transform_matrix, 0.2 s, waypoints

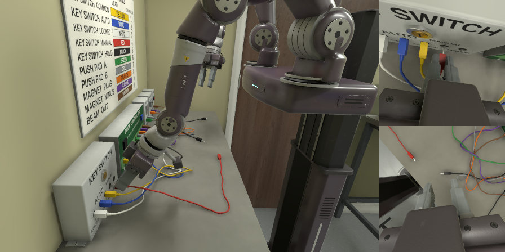R 280 -187 259, 17 34 -92, 86 -50 -2, 31. L 523 241 62, 58 -1 -82, -1 -100 0, 11. Base. Camera 364 727 419, -2 -93 -36, -100 1 4
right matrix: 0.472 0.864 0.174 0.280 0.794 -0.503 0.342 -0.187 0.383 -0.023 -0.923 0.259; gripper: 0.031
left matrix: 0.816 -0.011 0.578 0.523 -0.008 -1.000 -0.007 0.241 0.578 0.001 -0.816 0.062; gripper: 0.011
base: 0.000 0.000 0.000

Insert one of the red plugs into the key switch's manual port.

right matrix: 0.472 0.864 0.174 0.281 0.794 -0.502 0.342 -0.187 0.383 -0.023 -0.923 0.258
left matrix: 0.813 -0.011 0.583 0.529 -0.010 -1.000 -0.006 0.240 0.583 0.000 -0.813 0.063; gripper: 0.000
